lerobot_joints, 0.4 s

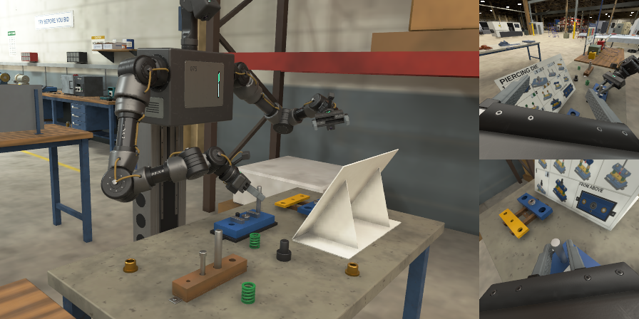R joints 9 24 -33 123 -46 -48 -132, 434 -45 102, 51 62 -60, 77 -64 1, 28. L joints 11 54 7 113 -53 20 -134, 512 308 326, 51 -85 -16, -85 -47 -22, 110. Torso joints 832. Camera 1187 -1156 506, -59 78 -21, 79 61 4
{"right_j1.pos": 9.1, "right_j2.pos": 23.6, "right_j3.pos": -32.9, "right_j4.pos": 123.4, "right_j5.pos": -45.7, "right_j6.pos": -48.3, "right_j7.pos": -132.0, "right_grip.pos": 26, "left_j1.pos": 10.8, "left_j2.pos": 53.5, "left_j3.pos": 6.7, "left_j4.pos": 112.9, "left_j5.pos": -53.4, "left_j6.pos": 20.0, "left_j7.pos": -134.2, "left_grip.pos": 100, "t1.pos": 831.9}

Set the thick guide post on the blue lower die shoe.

{"right_j1.pos": 9.6, "right_j2.pos": 29.4, "right_j3.pos": -32.0, "right_j4.pos": 129.7, "right_j5.pos": -50.0, "right_j6.pos": -47.8, "right_j7.pos": -122.8, "right_grip.pos": 37, "left_j1.pos": 10.8, "left_j2.pos": 53.5, "left_j3.pos": 6.7, "left_j4.pos": 113.0, "left_j5.pos": -53.4, "left_j6.pos": 19.9, "left_j7.pos": -134.2, "left_grip.pos": 100, "t1.pos": 831.9}
